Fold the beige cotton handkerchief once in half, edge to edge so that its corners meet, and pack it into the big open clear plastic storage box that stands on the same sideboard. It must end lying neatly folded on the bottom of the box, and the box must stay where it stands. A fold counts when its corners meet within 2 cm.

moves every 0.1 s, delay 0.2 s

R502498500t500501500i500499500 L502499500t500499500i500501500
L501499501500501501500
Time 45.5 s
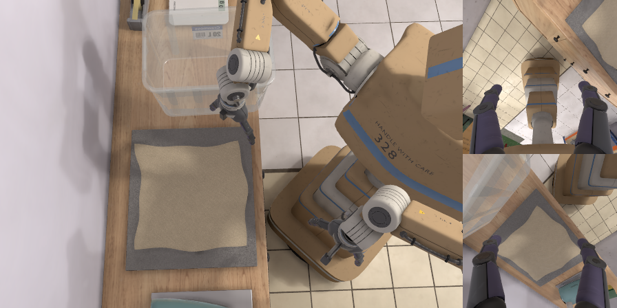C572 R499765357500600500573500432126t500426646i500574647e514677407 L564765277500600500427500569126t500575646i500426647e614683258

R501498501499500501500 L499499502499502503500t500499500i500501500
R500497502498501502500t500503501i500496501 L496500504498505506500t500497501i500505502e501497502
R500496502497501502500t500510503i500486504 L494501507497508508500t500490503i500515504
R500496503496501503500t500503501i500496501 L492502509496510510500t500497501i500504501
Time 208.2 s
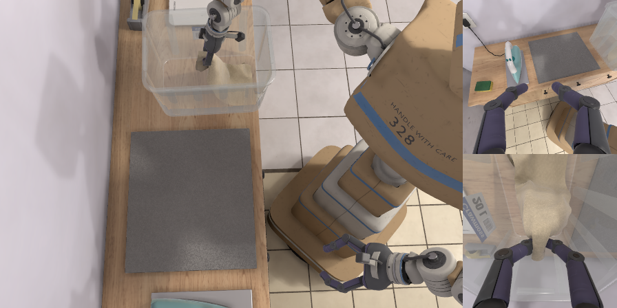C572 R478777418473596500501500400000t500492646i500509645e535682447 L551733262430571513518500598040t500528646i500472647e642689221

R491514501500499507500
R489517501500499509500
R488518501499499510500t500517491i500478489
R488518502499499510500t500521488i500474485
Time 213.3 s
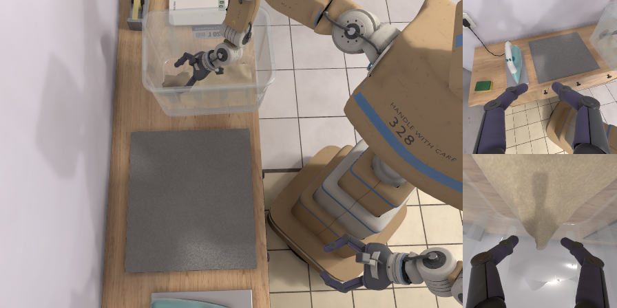C572 R455808419428569504501507400073t500455646i500545647e514704431 L551733262430571513518500598040t500528646i500472647e642689221

R509499499498502497500
R509499500499501497500
R509498500499501498500
R509498500499501498500
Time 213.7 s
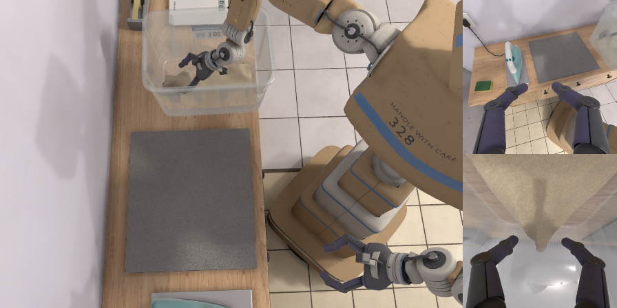C572 R458809419431572504499504400074t500455646i500545647e515702432 L551733262430571513518500598040t500528646i500472647e642689221

R510499500499501497500
R509499500499501497500
R509498500499502498500
R509498500499502498500
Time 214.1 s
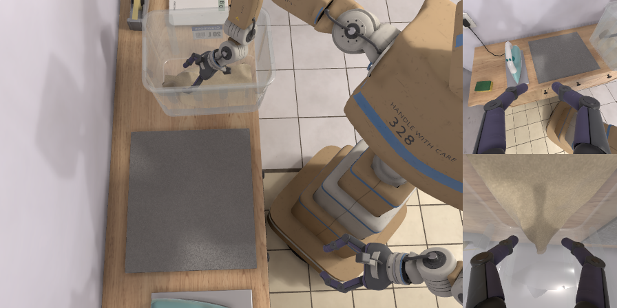C572 R462809418434575504498503400074t500455646i500545647e515701433 L551733263430571513518500598040t500528646i500472647e642689221

R509498499498501498500
R509499499498501497500
R508499500
R508498500499501498500
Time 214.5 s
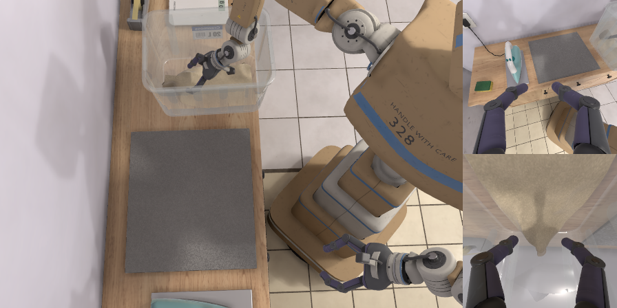C572 R465809418437577503496501400074t500455646i500545647e516700434 L551733263430571513518500598040t500528646i500472647e642689221

R507498500499501498500
hold
R502501500
R501503500
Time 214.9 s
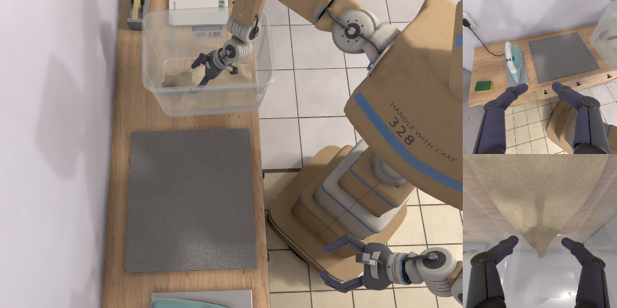C572 R467809418439579503494500400074t500455646i500545647e517699435 L551733263430571513518500598040t500528646i500472647e642689221

R501505500500500499500
R500508500
R499510499500500499500
R499512499
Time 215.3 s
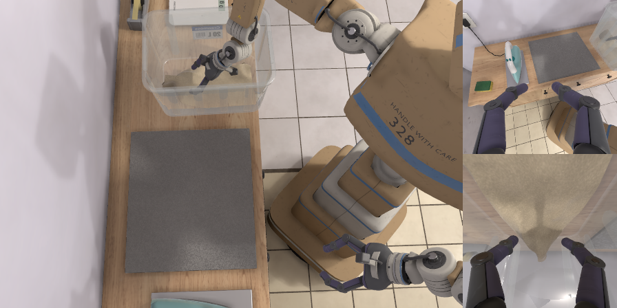C572 R467813418440580503495500400074t500455646i500545647e516701433 L551733263430571513518500598040t500528646i500472647e642689221

R499512500500500499500
R499511500
R500510500500500499500
R500509500
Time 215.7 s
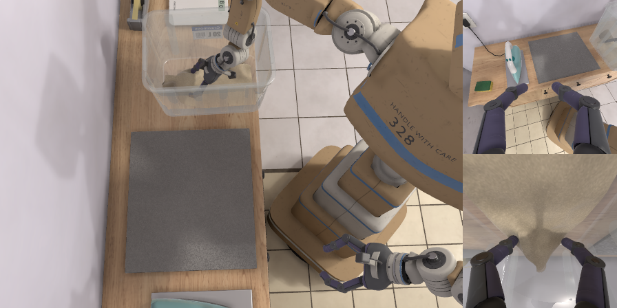C572 R466818418441580503495500400074t500455646i500545647e513705430 L551733263430571513518500598040t500528646i500472647e642689221

R500507500
R501504500
hold
R501499500
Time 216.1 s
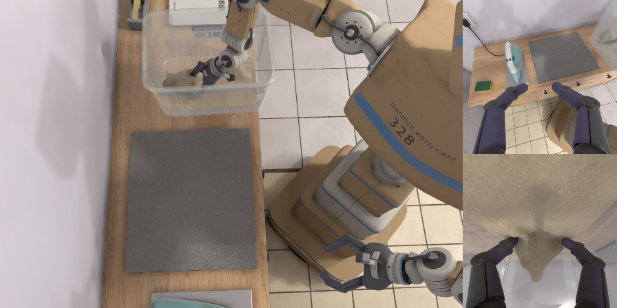C572 R466822418441581503495500400074t500455646i500545647e512708427 L551733262430571513518500598040t500528646i500472647e642689221

hold
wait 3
R501500500
R501502500
R502504500500500499500
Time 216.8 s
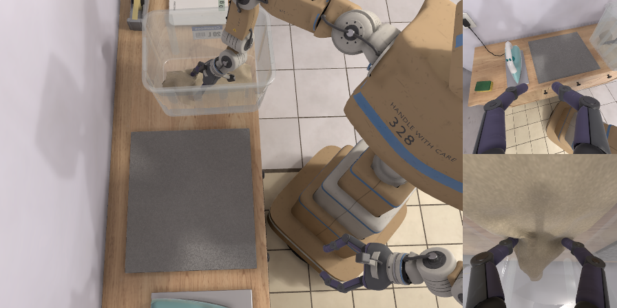C572 R465822418441581503495500400074t500455646i500545647e512709427 L551733263430571513518500598040t500528646i500472647e642689221

R502504500
hold
L501499500
hold
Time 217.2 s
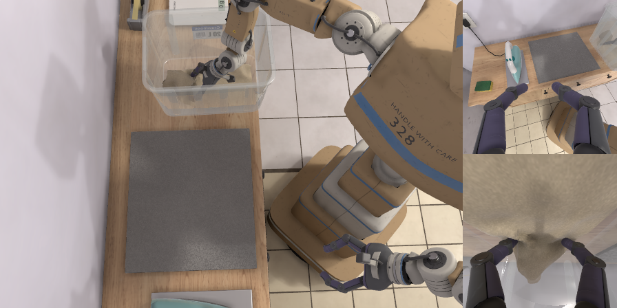C572 R465823418441581503494500400074t500455646i500545646e511710426 L551733262430571513518500598040t500528646i500472647e642689221

R501501500i500500501
hold
R501500500
Rt500500499i500501501
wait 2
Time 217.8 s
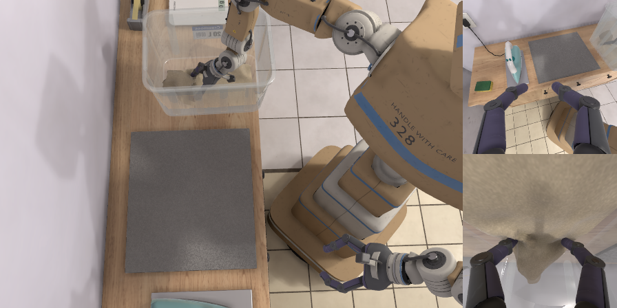C572 R465823418442581503495499400073t500454645i500544647e512710426 L551733262430571513518500598040t500528646i500472647e642689221

hold
Ri500502501
Rt500500501
R502500500499500500500
hold
Ri500502500
Ri500500499
Rt500502500i500499499
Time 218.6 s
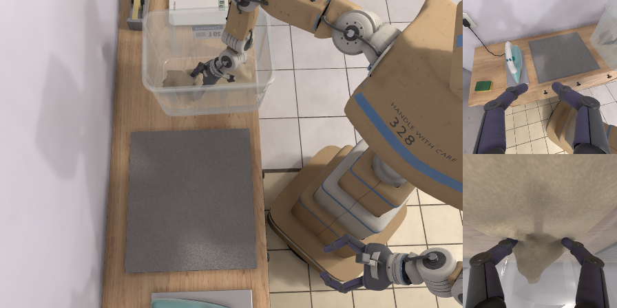C572 R466823418442581502495499400075t500454646i500545647e512709427 L551734262430571513518500598040t500528646i500472647e642689221

Rt500506500i500493500
Rt500507500i500491500
R501500500t500506500i500494500
Rt500505500i500496500
Rt500505500
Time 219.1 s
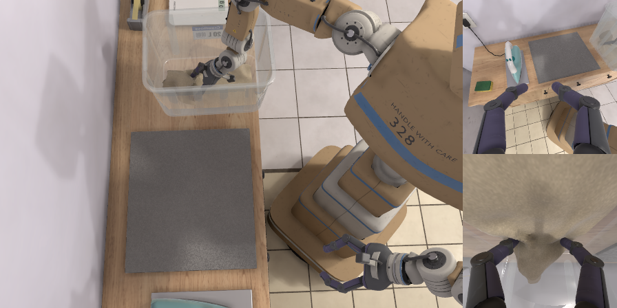C572 R466823418441581502495499400066t500458646i500540647e512709427 L551733262430571513518500598040t500528646i500472647e642689221

Rt500504500
R501500499500500500500
R501500499501500500500
hold
Rt500502500
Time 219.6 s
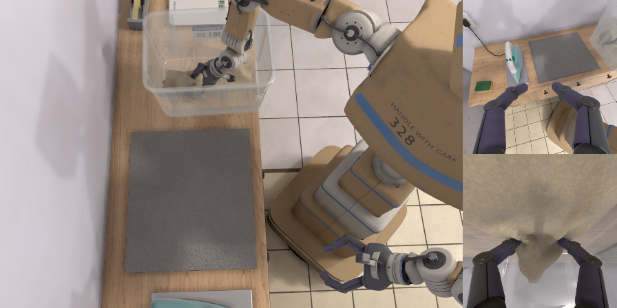C572 R465823418441581503494499400061t500461646i500538647e512710426 L551733262430571513518500598040t500528646i500472647e642689221

R502500501
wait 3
Rt500499500i500501500
Rt500498500i500502500
Rt500489500i500511500
Rt500488500i500512500
Rt500488500i500513500
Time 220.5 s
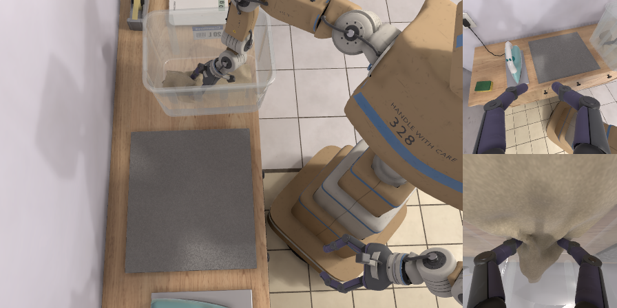C572 R465823418441581503494500400063t500460646i500539646e512710426 L551733262430571513518500598040t500528646i500472647e642689221

Rt500493500i500510500
Rt500495500i500508500
Rt500495499i500508500
hold
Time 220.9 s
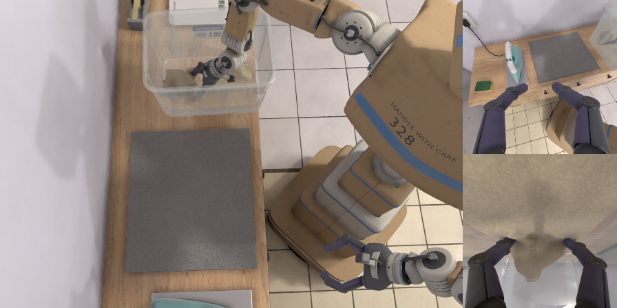C572 R465823418441581503494500400085t500448646i500550646e512710426 L551733262430571513518500598040t500528646i500472647e642689221

Rt500496500i500506500
Rt500500501
Rt500500501i500505500
hold
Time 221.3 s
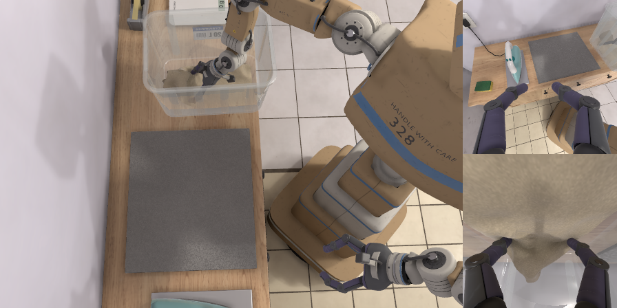C572 R465823418441581503494500400097t500444646i500557646e512710426 L551733262430571513518500598040t500528646i500472647e642689221

Rt500498500i500505500
Ri500503500
Rt500496500i500504500
Rt500496500
Rt500494500i500504500
hold
Rt500496499i500503500
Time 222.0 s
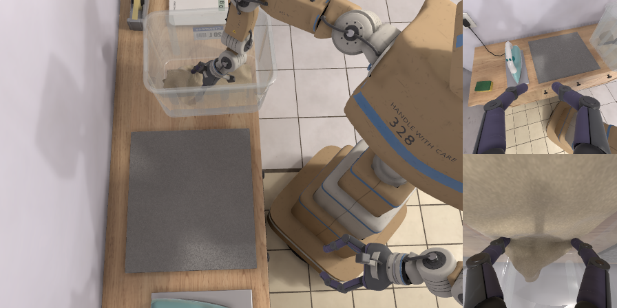C572 R465823418441581503494500400106t500440646i500562647e511710426 L551733262430571513518500598040t500528646i500472647e642689221

Ri500501500
hold
Rt500503501i500497501
Rt500508502i500490502
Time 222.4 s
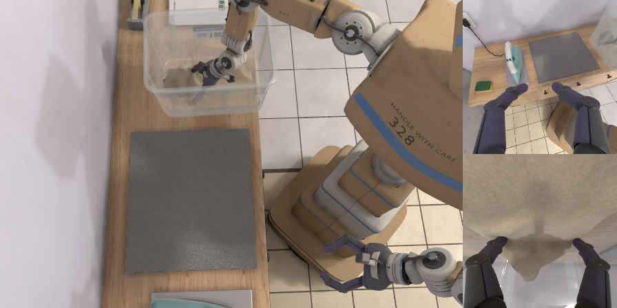C572 R465823418442581503495500400113t500436645i500565647e511710426 L551733262430571513518500598040t500528646i500472647e642689221

Rt500513502i500483503
Rt500517501i500476502
Rt500512501i500482502
Rt500505500i500490500
Ri500497499
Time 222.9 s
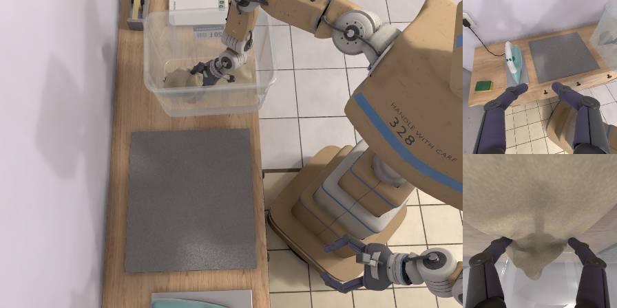C572 R465823418441581503494499400085t500450647i500551649e512709427 L551733262430571513518500598040t500528646i500472647e642689221

Rt500500499i500500499
Rt500501499i500499499
Rt500502499i500498499
R501498500500500500500
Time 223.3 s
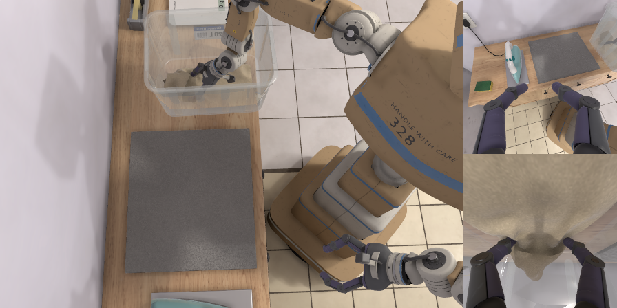C572 R465823418441581503494499400080t500452647i500549647e512710426 L551733262430571513518500598040t500528646i500472647e642689221

R502496500t500499500i500501500
R502492500t500496500i500503500
R502486501501500499500t500488500i500510500
R502479501t500494500i500505500
R502475503500499496500t500495500i500505500
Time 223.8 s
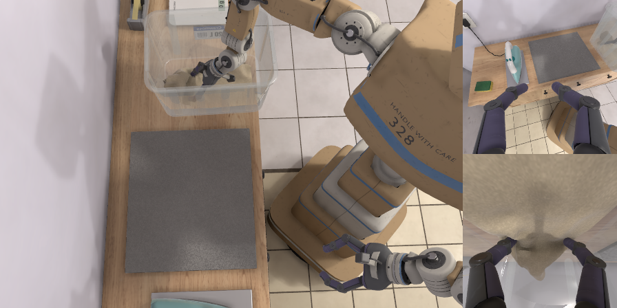C572 R466821418442581503494499400083t500450646i500550647e512707428 L551733262430571513518500598040t500528646i500472647e642689221

R502473505500499492500t500501500i500499500
R502473506500499490500
R501475506500498488500t500504500i500497500
R499478506500498488500t500507500i500493500
